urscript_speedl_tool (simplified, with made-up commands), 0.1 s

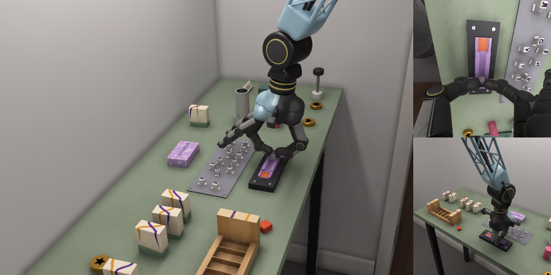R 129 571 942, -10 99 4, -92 -11 38, 5, tips 0 -15 158, 30 126 155, 0 13 160, -30 126 155. Camera 606, -3 48 88, 100 7 0

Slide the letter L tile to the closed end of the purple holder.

speedl(in_tool([-0.030, -0.002, 0.000, 0.00, 0.00, 0.00]), a=5)
rq_move(254)
set_thumb([0.000, 0.000, 0.000])
set_index([0.000, 0.000, 0.000])
set_middle([0.000, 0.000, 0.000])
set_ring([0.000, 0.000, 0.000])
